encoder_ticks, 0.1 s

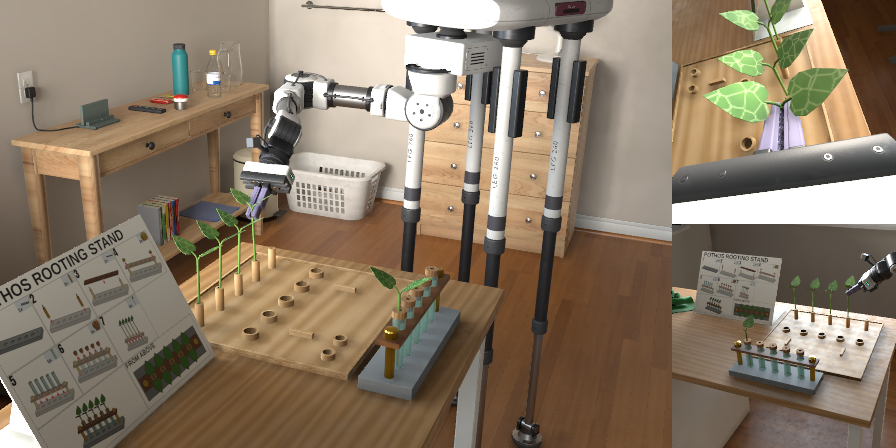R joints 66 92 -94 118 63 -41 -141, 820 23 170, 68 36 -64, 45 -89 -3, 3. Torso joints 647. Base. Camera 1785 1393 775, -62 -70 -35, -75 66 2
2803,3099,983,3388,2763,1579,442,3,647,0,0,2048

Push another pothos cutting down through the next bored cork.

2788,3135,1022,3388,2811,1557,447,0,647,0,0,2048
